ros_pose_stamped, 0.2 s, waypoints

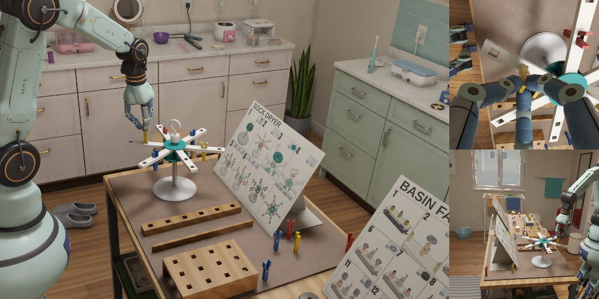R 398 178 251, 11 0 -99, 88 -47 10, 5, tips 0 -11 147, 10 5 147, -9 5 147. Base. Camera 5 -1126 910, 41 78 -48, 90 -44 6
pose: {position: {x: 0.3977, y: 0.1780, z: 0.2511}, orientation: {x: 0.856, y: 0.513, z: 0.049, w: 0.027}}
gripper: {position: 0.0054}
thumb: {thumb_x: 0.0000, thumb_y: -0.0112, thumb_z: 0.1466}
index: {index_x: 0.0096, index_y: 0.0047, index_z: 0.1472}
middle: {middle_x: -0.0091, middle_y: 0.0046, middle_z: 0.1469}
base: {forward: 0.0000, left: 0.0000, turn_left: 0.000}

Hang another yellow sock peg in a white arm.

pose: {position: {x: 0.3977, y: 0.1779, z: 0.2391}, orientation: {x: 0.857, y: 0.512, z: 0.049, w: 0.030}}
gripper: {position: 0.0000}
thumb: {thumb_x: 0.0000, thumb_y: -0.0073, thumb_z: 0.1452}
index: {index_x: 0.0047, index_y: 0.0022, index_z: 0.1447}
middle: {middle_x: -0.0037, middle_y: 0.0023, middle_z: 0.1442}
base: {forward: 0.0001, left: 0.0000, turn_left: 0.000}
